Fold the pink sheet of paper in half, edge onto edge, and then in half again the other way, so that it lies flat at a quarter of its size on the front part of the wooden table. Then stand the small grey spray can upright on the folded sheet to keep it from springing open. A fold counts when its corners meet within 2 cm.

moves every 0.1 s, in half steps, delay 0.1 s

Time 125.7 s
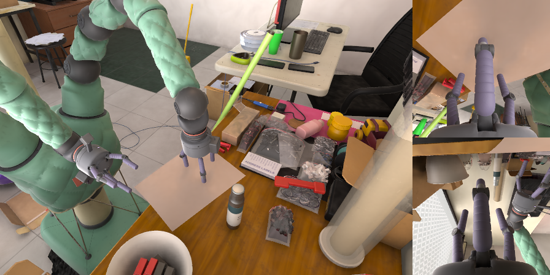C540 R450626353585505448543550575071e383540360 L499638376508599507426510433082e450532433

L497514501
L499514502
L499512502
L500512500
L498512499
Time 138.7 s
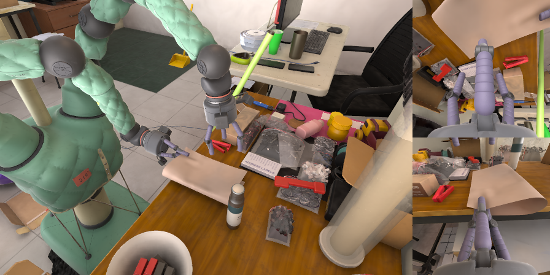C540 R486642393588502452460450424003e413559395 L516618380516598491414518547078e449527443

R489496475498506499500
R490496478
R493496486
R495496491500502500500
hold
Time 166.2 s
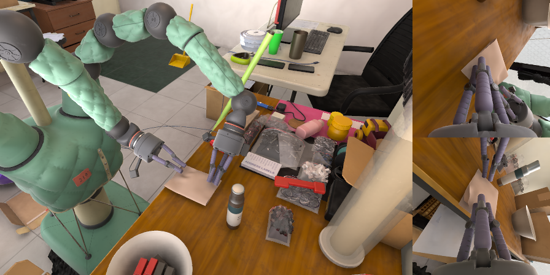C540 R483639377585531457525405480014e404541376 L509640366465570438472428436012e467551445

R484426491481494509508
R492408473470494517500
R507404450463494525525
R535416421456498531500 L498496499
R559436397452504535533
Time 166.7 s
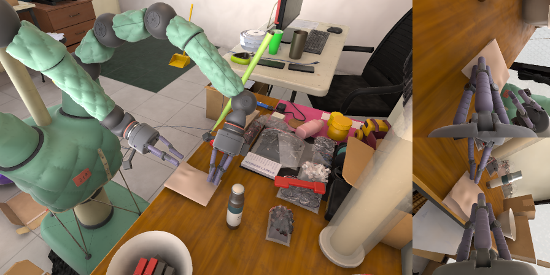C540 R481627374584532456533406495024e396531373 L509640366464570438472428436012e467552445

R581456383454506534500
R591470378458508532526
R594482386471506522500
R589492402484504512514
R573498425
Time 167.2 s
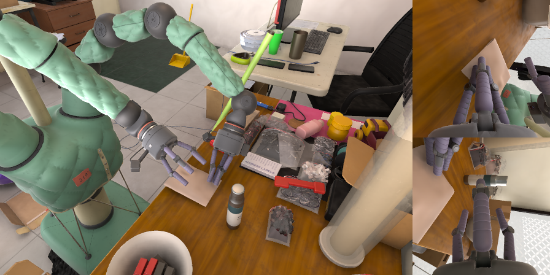C540 R496618353575534444552417520073e399530364 L509640366465570438472428436012e467551445

R554500447
R530500472
hold
hold
R499496497
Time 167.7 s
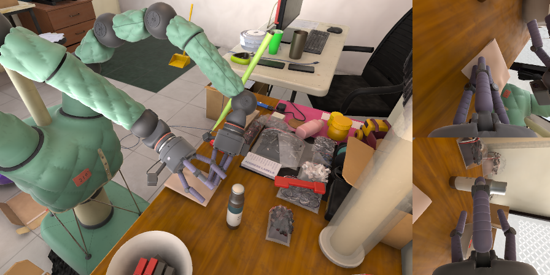C540 R507618343574534442554419522078e403534360 L509640366465570438472428436012e467551445

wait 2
R502500495
R509504489
R522514475
R536522463
R545526457
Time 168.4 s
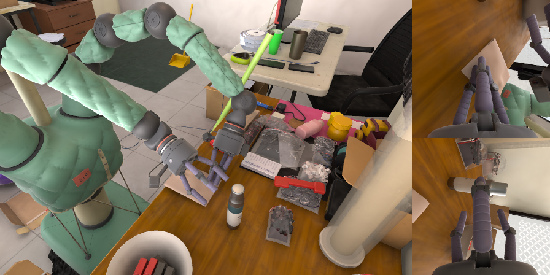C540 R509619341574534442554419521078e404535359 L509640366465570438472428436012e467551445

R548528456
R547526458
R543524462
R533518471
R524512480500500500466
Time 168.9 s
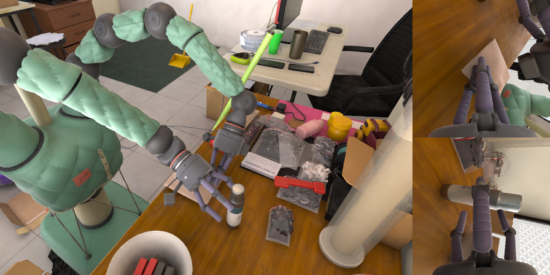C540 R518625333574534442554419521078e411543355 L509640366465570438472428436012e467551445

R513504490
R507502499
hold
hold
hold
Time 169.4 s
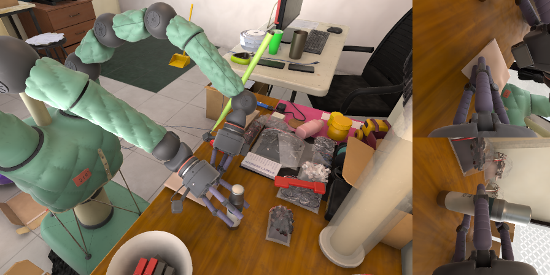C540 R522627331574534442555419522052e413546355 L509640366465570438472428436012e467551445

hold
R497490501501500498492
R497480501
R497460501
R494440504500498500500
R474432524500488500500
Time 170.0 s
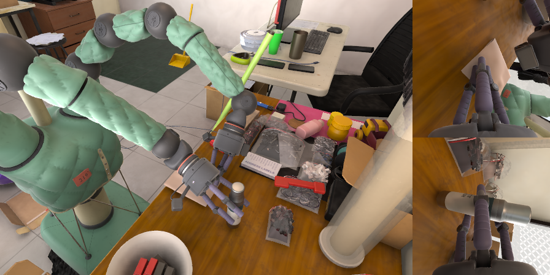C540 R522624331574534442554419521050e412545355 L509640366464570438472428436012e467551445

R451434551500476500500
R425448580500464500500
R409466602500456500500
R402484618500454500500
R403500625500458500500
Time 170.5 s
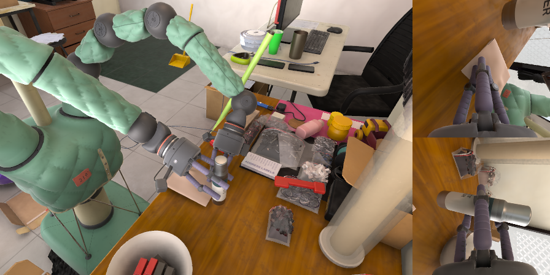C540 R511614343584534457549419531050e401533355 L509640366464570438472428436012e467551445

R412508625500464500500
R422512616500470500500
R439510593500476500500
R457508566500482500500
R474504539
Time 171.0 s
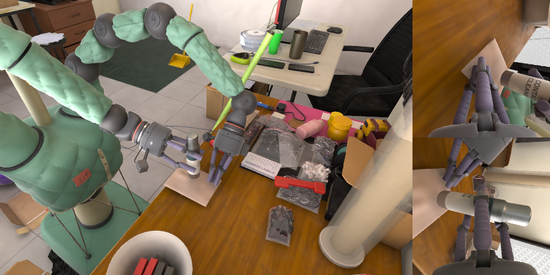C540 R496616365591534476541419542050e390526358 L509640366464570438472428436012e467552445

hold
hold
hold
hold
R497502501
R497508501
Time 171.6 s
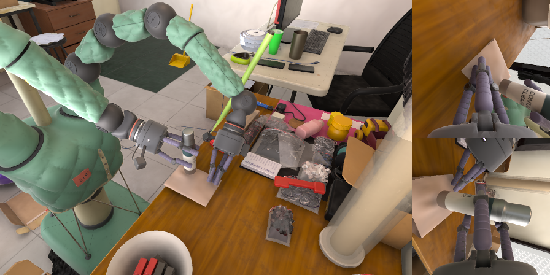C540 R494616369592534479540419543050e389525359 L509640366465570438472428436012e467551445

R498520499
R498530499
R496538498
R496538498
R498532499
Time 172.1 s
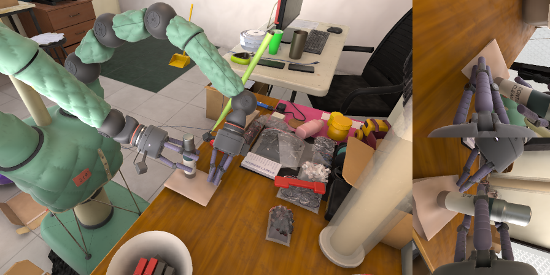C540 R494622369592534479540419543050e392528359 L509640366465570438472428436012e467551445

R497526501
R497516501
R497510501
hold
R498500499501500498513
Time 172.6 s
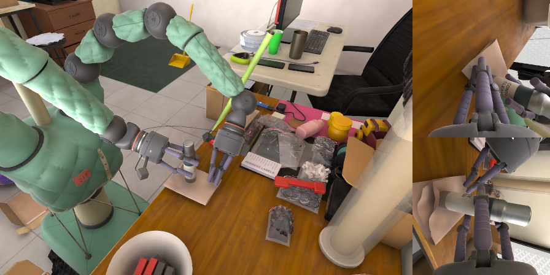C540 R494626369592534479540419543050e396532359 L509640366465570438472428436012e467551445

hold
hold
hold
R498496499500500500500
hold
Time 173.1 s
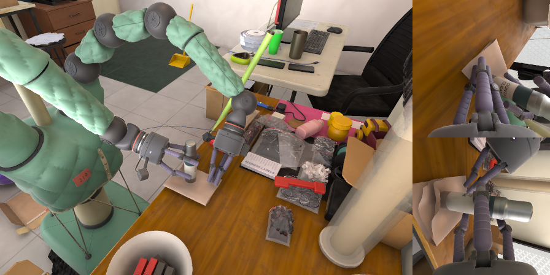C540 R494627369592534479540419543063e396532359 L509640366465570438472428436012e467551445

hold
hold
hold
hold
hold
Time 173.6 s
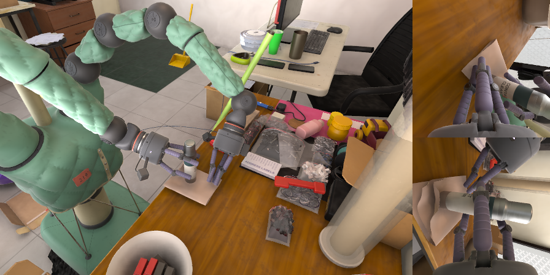C540 R494627369592534479540419543063e396532359 L509640366465570438472428436012e467551445

hold
R498496499500500500481 L498498499
L498500499
R496492500
R494488504
R489482510
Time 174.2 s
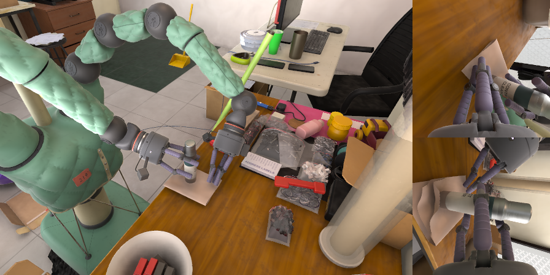C540 R494626369592534479540419543051e396532359 L509640366464570438472428436012e467552445

R484480517
R478484525
R474492528500500500492
R477502523
R484510517
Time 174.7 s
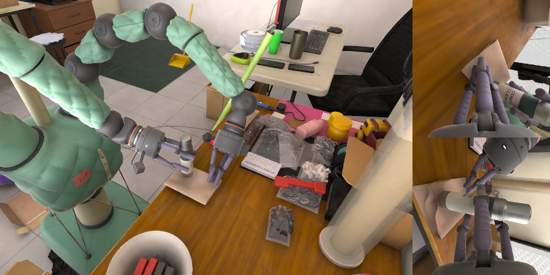C540 R490624373592534479540419543050e394529361 L509640366464570438472428436012e467552445

R490512507
R495512502
hold
R498502499500500500513
hold
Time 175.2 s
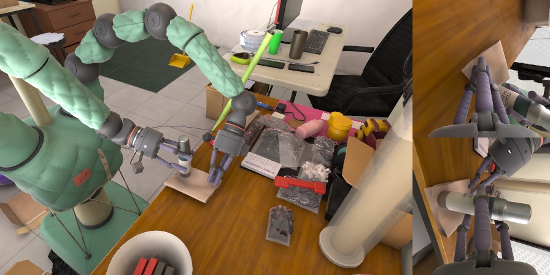C540 R489626374592534479540419543050e395531362 L509640366464570438472428436012e467552445

hold
hold
hold
hold
hold
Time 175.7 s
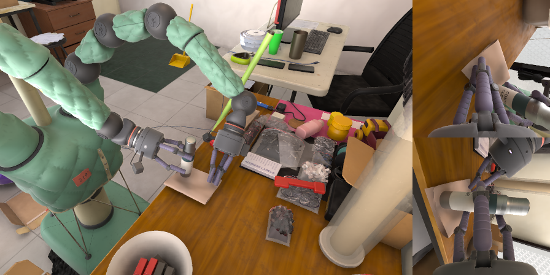C540 R489627374592534479540419543063e395531362 L509640366464570438472428436012e467552445

hold
hold
hold
hold
hold
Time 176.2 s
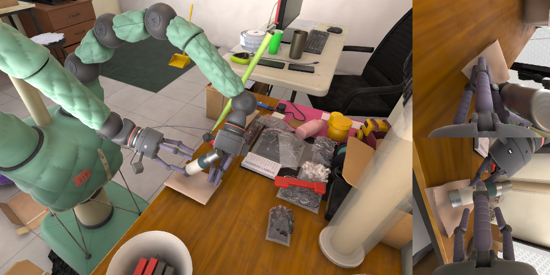C540 R489627374592534479540419543063e395531362 L509640366464570438472428436012e467552445

hold
hold
hold
hold
hold
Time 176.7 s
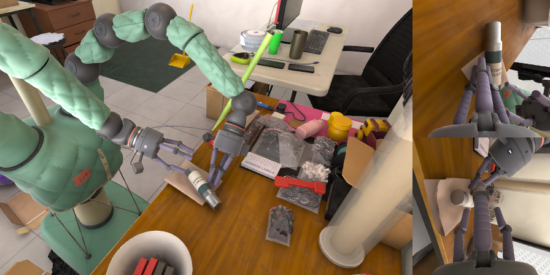C540 R489627374592534479540419543063e395531362 L509640366465570438472428436012e467552445

hold
R496498505506506496460
R493498510511512490460
R488502521522524481460
R486504531532534473500
R484506541539542467500
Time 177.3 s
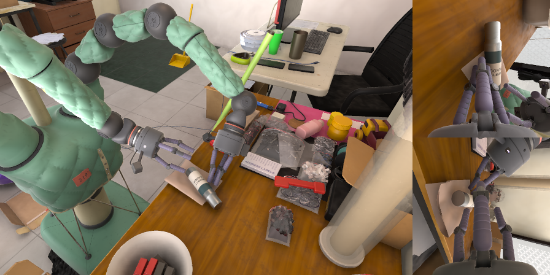C540 R489627375592532476539415537062e396532365 L509640366465570438472428436012e467552445

R483506543543548462463
R481510542544550460500
R481514538544550460500
R485526528531536470500
R490538517
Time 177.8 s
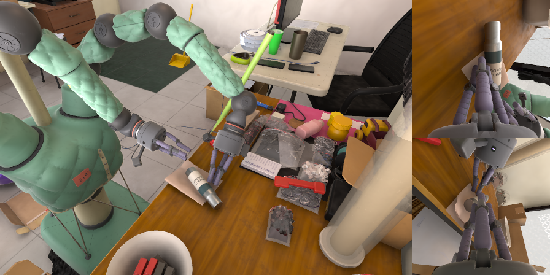C540 R486629383587520455523403501014e403539382 L509640366464570438472428436012e467552445

R497546507
R499548502503502499500
R500540500
R498530499
hold
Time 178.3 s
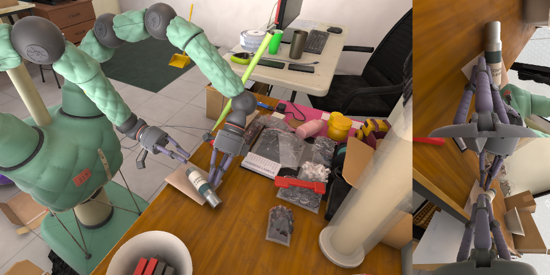C540 R485638385584517449515402491014e408548388 L509640366465570438472428436012e467552445

R498504499
R496490498
R494478499
R491456500
R488440501
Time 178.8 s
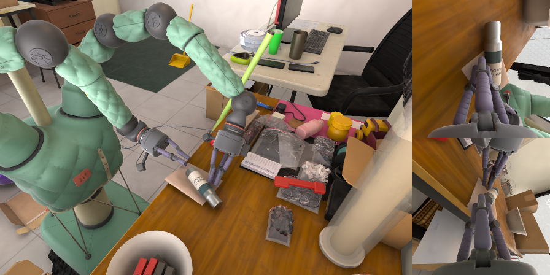C540 R485639385584518449515402491014e409549388 L509640366464570438472428436012e467552445

R488438501
R491450500
R493468501
hold
hold
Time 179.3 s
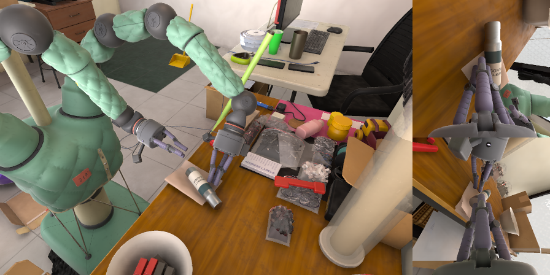C540 R483630385584518449516402491014e404541388 L509640366464570438472428436012e467552445

hold
hold
R494496489
R489498475503500503500
R481498450506500507500
R473500427508500512500 L496498498
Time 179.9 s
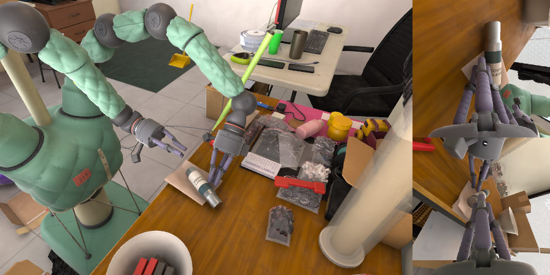C540 R483629384584518449516402491014e403540387 L509640366464570438472428436012e467552445

R477504409509500515500
R485514401509500515500
R495526412508500512500
R500536430507500510500
R502542455
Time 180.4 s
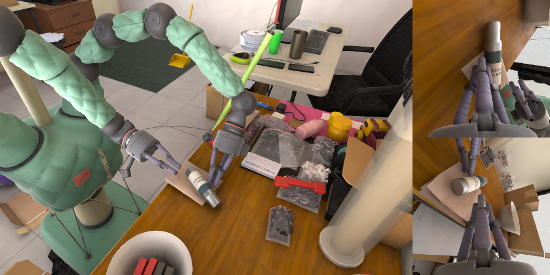C540 R480632367582529451525404485014e399536372 L509640366465570438472428436012e467552445

R502542477
R500534491
R499524497 L497498501
R496514500 L495498502
R490506502 L491498505
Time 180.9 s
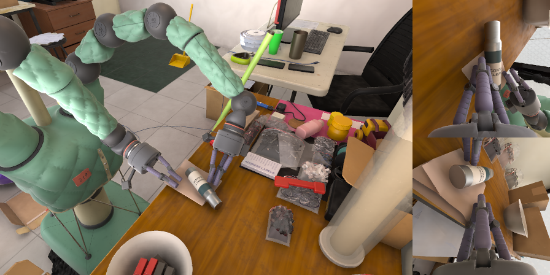C540 R481639363582531451526405484014e403541367 L509640366465570438472428436012e467552445

R483502508 L483498508
R477498512 L477498512
R472498514 L472498514
R472498514 L470498513
R475498511 L475498511
